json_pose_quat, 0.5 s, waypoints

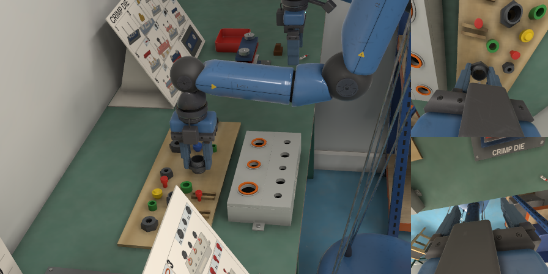R 315 -159 130, 0 0 -100, 0 -100 0, 94. L 500 225 40, 0 0 -100, 100 2 0, 38. Base. Camera 181 1307 857, 22 -80 -55, -97 -21 -8
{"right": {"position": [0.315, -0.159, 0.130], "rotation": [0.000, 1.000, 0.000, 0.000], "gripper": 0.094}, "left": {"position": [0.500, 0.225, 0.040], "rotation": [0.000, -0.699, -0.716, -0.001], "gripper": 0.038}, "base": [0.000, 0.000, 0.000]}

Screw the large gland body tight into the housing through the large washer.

{"right": {"position": [0.315, -0.159, 0.131]}, "left": {"position": [0.441, 0.263, 0.090], "rotation": [0.000, -0.479, -0.878, 0.000], "gripper": 0.000}}
